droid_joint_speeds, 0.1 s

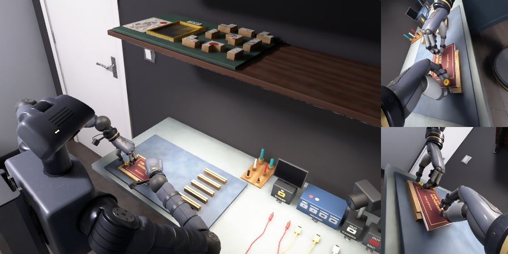R joints 51 25 -80 111 13 -33 44, 460 130 55, 29 47 -84, 43 72 55, 3, tips 15 38 125, 23 56 126, 6 56 125, -10 40 66, -22 39 59. L joints 90 78 -108 121 95 -40 -25, 420 252 52, 0 1 -100, -48 88 0, 24, tips 15 -28 124, 24 -66 125, 6 -66 125, -10 -40 66, -22 -39 59. Torso joints 658. Base. Camera -145 -678 1002, 60 56 -57, 69 -72 3

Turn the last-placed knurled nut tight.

[0.00, 0.00, 0.00, 0.01, 0.00, -0.01, 0.00, 0.87, 0.000, 0.000, 0.000, 0.000, 0.000, 0.000, 0.000, 0.000, 0.000, 0.000, 0.000, 0.000, 0.000, 0.000, 0.000, -0.15, 0.13, 0.03, 0.45, -1.73, 0.05, 2.47, 0.76, 0.000, 0.000, 0.000, 0.000, 0.000, 0.000, 0.000, 0.000, 0.000, 0.000, 0.000, 0.000, 0.000, 0.000, 0.000, 0.000, 0.000, 0.000, 0.00]
